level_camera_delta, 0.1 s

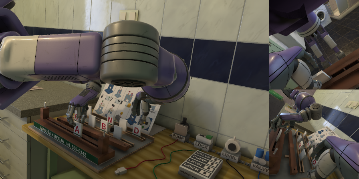R 44 258 737, -11 95 29, -36 -31 88, 35, tips 15 22 124, 24 72 125, 6 72 125, -10 40 66. L -197 329 807, 1 100 -5, 58 4 82, 36, tips 16 -20 124, 25 -71 125, 6 -71 125, -10 -41 61. Base. Camera 446, 2 21 98, 99 -11 0

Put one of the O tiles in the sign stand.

R500500500500500500499t500500500i500500500m500500500r500500500 L499475503500499500501t499499500i499499501m500498500r500501505 B500500500
